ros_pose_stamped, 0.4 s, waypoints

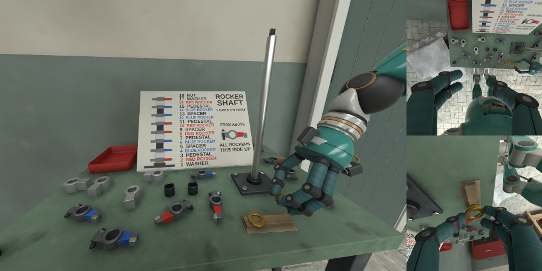R 390 -184 64, -7 58 -81, -99 8 14, 24, tips 0 -21 145, 12 23 146, -12 18 145. L 473 148 504, 0 1 -100, 0 -100 -1, 40, tips 0 29 145, 12 -28 146, -12 -28 146. Base. Head -6 17. Camera 188 -9 251, 95 -10 -29, -10 -99 0
right_pose: {position: {x: 0.3899, y: -0.1843, z: 0.0635}, orientation: {x: -0.631, y: 0.713, z: 0.251, w: 0.175}}
right_gripper: {position: 0.0241}
right_thumb: {thumb_x: 0.0000, thumb_y: -0.0209, thumb_z: 0.1447}
right_index: {index_x: 0.0115, index_y: 0.0228, index_z: 0.1465}
right_middle: {middle_x: -0.0115, middle_y: 0.0178, middle_z: 0.1449}
left_pose: {position: {x: 0.4727, y: 0.1483, z: 0.5045}, orientation: {x: -1.000, y: 0.000, z: 0.000, w: 0.004}}
left_gripper: {position: 0.0396}
left_thumb: {thumb_x: 0.0000, thumb_y: 0.0290, thumb_z: 0.1454}
left_index: {index_x: 0.0115, index_y: -0.0277, index_z: 0.1464}
left_middle: {middle_x: -0.0115, middle_y: -0.0277, middle_z: 0.1464}
base: {forward: 0.0000, left: 0.0000, turn_left: 0.000}
head: {pan: -0.101, tilt: 0.291}

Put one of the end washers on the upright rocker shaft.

right_pose: {position: {x: 0.4027, y: -0.1845, z: 0.1610}, orientation: {x: -0.572, y: 0.760, z: 0.239, w: 0.196}}
right_gripper: {position: 0.0086}
right_thumb: {thumb_x: 0.0000, thumb_y: -0.0166, thumb_z: 0.1434}
right_index: {index_x: 0.0115, index_y: 0.0156, index_z: 0.1455}
right_middle: {middle_x: -0.0115, middle_y: 0.0176, middle_z: 0.1447}
left_pose: {position: {x: 0.4725, y: 0.1481, z: 0.5045}, orientation: {x: -1.000, y: 0.000, z: 0.000, w: 0.004}}
left_gripper: {position: 0.0402}
left_thumb: {thumb_x: 0.0000, thumb_y: 0.0294, thumb_z: 0.1453}
left_index: {index_x: 0.0115, index_y: -0.0281, index_z: 0.1465}
left_middle: {middle_x: -0.0115, middle_y: -0.0281, middle_z: 0.1465}
